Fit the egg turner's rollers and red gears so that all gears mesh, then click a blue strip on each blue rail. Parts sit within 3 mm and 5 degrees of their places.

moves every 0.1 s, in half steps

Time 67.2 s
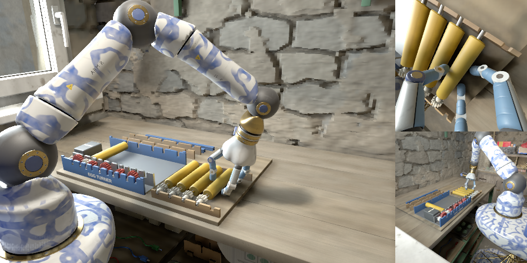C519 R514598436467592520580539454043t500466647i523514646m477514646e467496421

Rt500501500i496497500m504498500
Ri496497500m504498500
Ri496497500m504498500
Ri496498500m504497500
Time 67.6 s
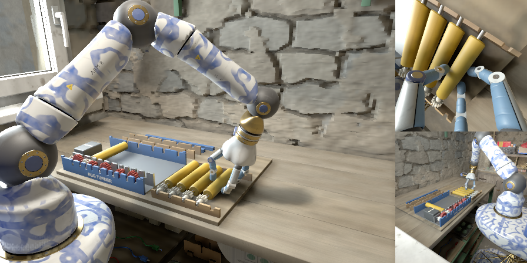C519 R514598436467592520580539454036t500466647i519511646m482511646e467496421

Ri496498500m504497500
Ri496497500m504497500
Ri496497500m504497500
Ri495497500m500499500
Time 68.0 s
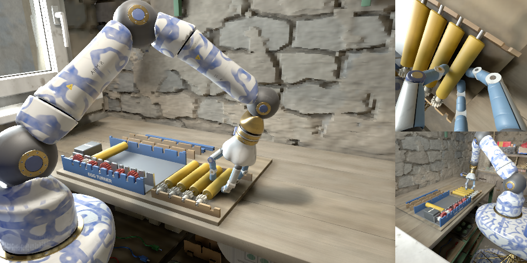C519 R514598436467592520580539454030t500466647i515509647m485509647e467496421

Ri495497500m499500500
Ri494496499
Ri494495499
Ri493495499
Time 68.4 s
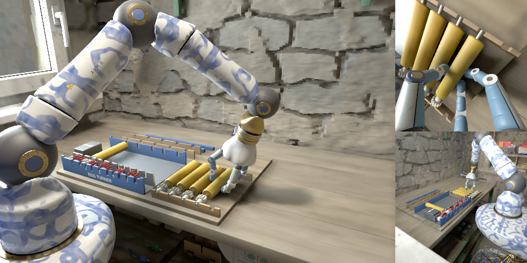C519 R515598436467592520580539454028t500465647i512508648m485509647e467496421

hold
Rt500502499i496496497m502499499
Rt500508498i490492493m509495496
Rt500514496i483488488m515491492
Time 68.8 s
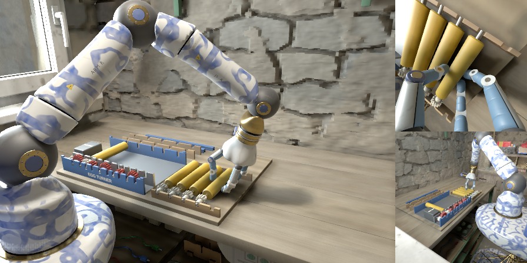C519 R515598436467592520580539454025t500466647i508508648m487508646e467496421

Rt500518494i480486485m517490489
Ri485486488m512491492
Rt500518494i486486489m511491493
Rm510491493
Ri487486489m510490493
hold
Ri487485489
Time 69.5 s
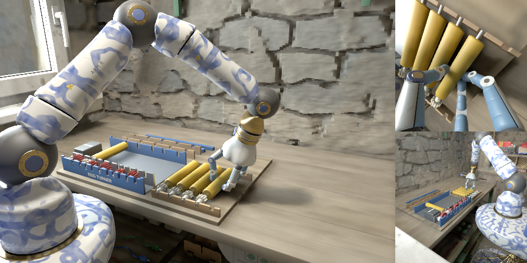C519 R514598436467592520580539454018t500467647i504507646m492507644e467496421

R500486500
R500462500i488484490m509489494
R493440503
R486428508
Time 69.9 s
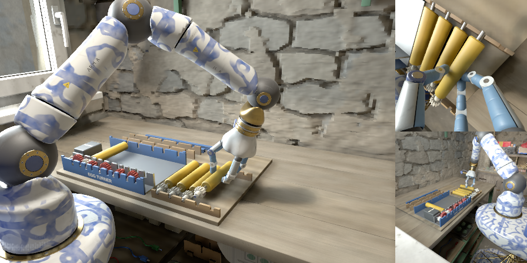C519 R514591436467592520580539454018t500467647i503506646m491506645e464492419

R467440519
R437466536i490484490m509490493
R419488550
R413496552
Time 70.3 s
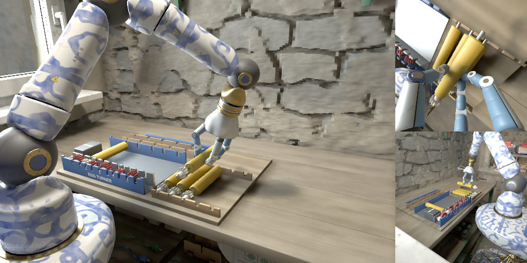C519 R502582444467592520580539454018t500467647i504506646m491505645e453484418

R413498552
R413498552t500519493i491483490m508490493
R413498552
R413500552
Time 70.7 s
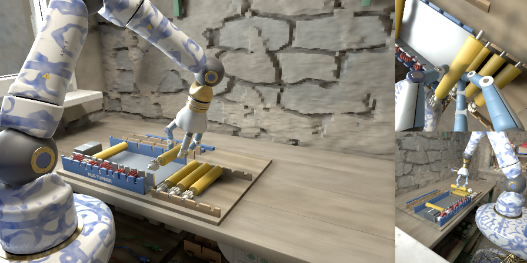C519 R482582455467592520580539454018t500466647i504505646m491505644e441478416

R413500552502502501500
R412498553e455488496
R413498552i492483491m507490495
R413498552
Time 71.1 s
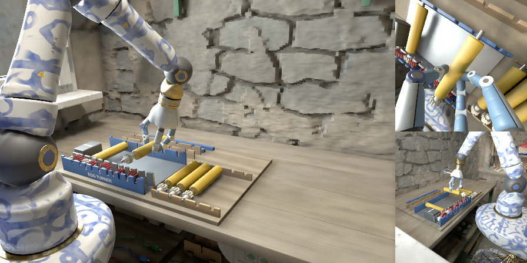C519 R463582467467592520580539454018t500466647i504505646m491505644e432475415

R413498552
R413498552
R420504549
R432514540i493483491m505490494
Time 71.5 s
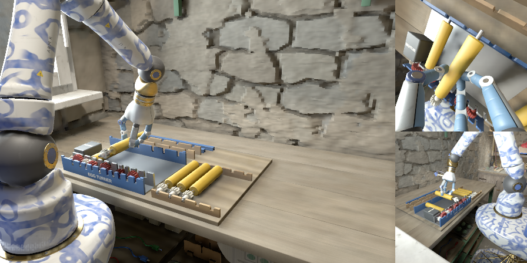C519 R444583478467592520580539454018t500466647i504505646m491505645e425474415

R454522528
R478524512
R493518503
R500508500
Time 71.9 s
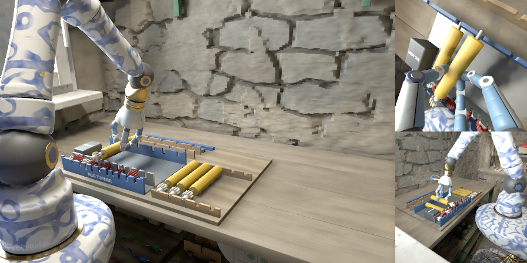C519 R437588482467592520579539454018t500466647i504505646m491505644e424476418

hold
Rt500520492i493484491m504490495
hold
hold
